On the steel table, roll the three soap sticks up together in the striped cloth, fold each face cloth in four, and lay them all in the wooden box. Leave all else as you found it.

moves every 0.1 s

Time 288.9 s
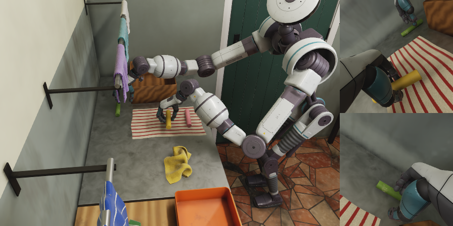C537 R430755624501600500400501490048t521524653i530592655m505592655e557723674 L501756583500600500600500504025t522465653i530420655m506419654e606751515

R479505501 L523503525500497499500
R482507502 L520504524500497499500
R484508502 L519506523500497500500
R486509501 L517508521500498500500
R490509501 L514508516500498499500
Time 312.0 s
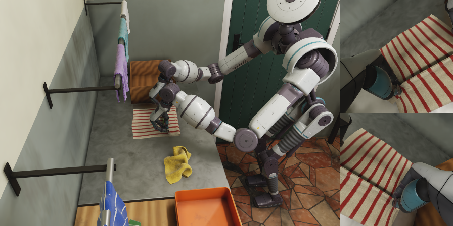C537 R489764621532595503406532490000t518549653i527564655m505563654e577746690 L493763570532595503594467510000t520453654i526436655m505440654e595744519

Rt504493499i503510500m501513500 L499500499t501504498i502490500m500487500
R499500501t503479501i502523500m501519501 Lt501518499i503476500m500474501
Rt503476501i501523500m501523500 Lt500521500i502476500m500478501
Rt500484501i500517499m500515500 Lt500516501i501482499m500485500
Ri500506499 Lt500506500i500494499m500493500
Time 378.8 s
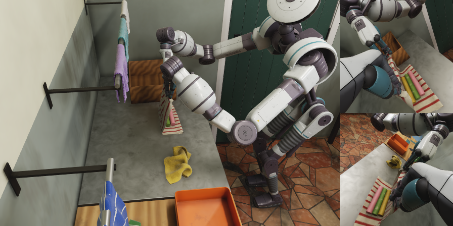C537 R501715619492600499510499400000t516550653i532557653m505566655e564720709 L504714580492600499510500400000t520452654i526440654m505439655e585720505

R521512504500500499500 L522512504501500498500
R521514503500500498500 L522513503
R520515502 L521515502
R521516501 L521517502500500499500
R522518501500500499500 L521518502
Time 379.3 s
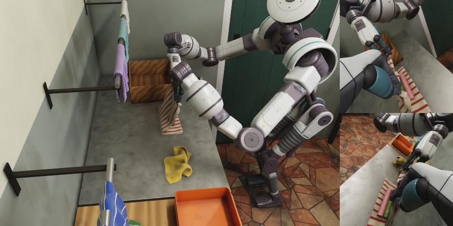C537 R512723620493600499510499400000t516550653i532557653m505566655e571727715 L516722581493600499510500401000t520452654i526440654m505439655e593727501

R522520502 L522520502
R521521503 L521520502500500499500
R519522502500500499500 L520521502
R517522501 L518522501500500499500
R516522501500500498500 L516523501
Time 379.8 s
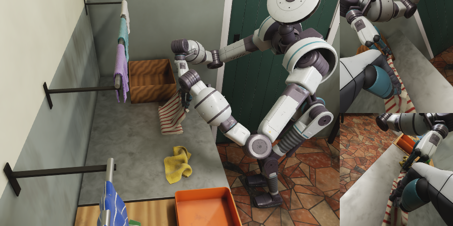C537 R523734621494600499510499400000t516550653i532557653m505566655e579735720 L526733582494600499510500401000t520452654i526440654m505439655e602735497

R515523502 L514523502500500499500
R514525502 L514524502
R513526501 L514526501500500499500
R512526501 L512526501
R511525501 L511525501500501499500
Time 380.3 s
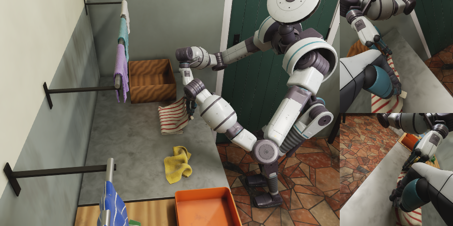C537 R530747622496600499510499400000t516550653i532557653m505566655e588741724 L533746583496600499510500401000t520452654i526440654m505439655e612741495

R509523501501500499500 L510523501
R507521501 L507522501500500499500
R505519500500500499500 L505520500
R503518500 L503517500
R502516500500500499500 L503516500500500499500
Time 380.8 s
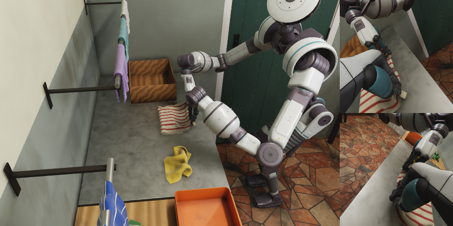C537 R533758622497600499510500400000t516550653i532557653m505566655e594745726 L536756583497600499510500400000t520452654i526440654m505439655e618745494

R502516500 L502515500
R502514500500500499500 L502515500500500499500
R502514500 L502514500500500499500
R501512500500500499500 L501512500500500499500
R501510500500500499500 L500510500500500499500
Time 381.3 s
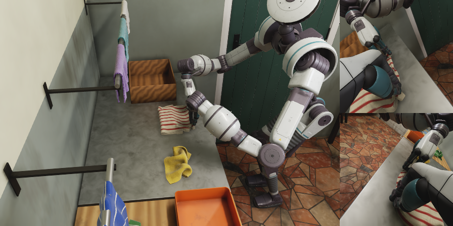C537 R534765622499600499510500400000t516550653i532557653m505566655e597748726 L537764583499600499510500400000t520452654i526440654m505439655e621747494

R500507500500500499500 L500507500
R500505500 L501505500
R500502500
L500501500
R500500500
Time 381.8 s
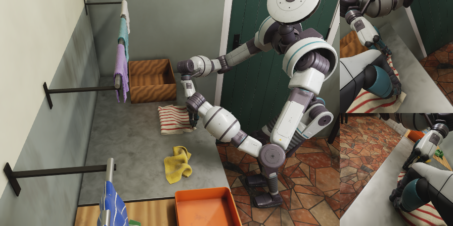C537 R534767622500600499510499400000t516550653i532557653m505566655e597748726 L537765583499600499510500400000t520452654i526440654m505439655e621748494

L500500500501500499500
hold
L500500500500500500500
L500501500
R500501500 L500502500
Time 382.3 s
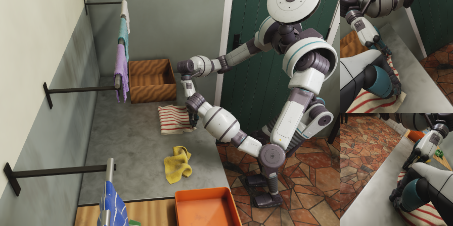C537 R534767622500600499510499400000t516550653i532557653m505566655e597748726 L537766583500600500510500400000t520452654i526440654m505439655e621748495

R501503500 L501504500
R501505500 L501505500
R501506500 L501506500
R501505500 L501505500
R501504500 L501504500
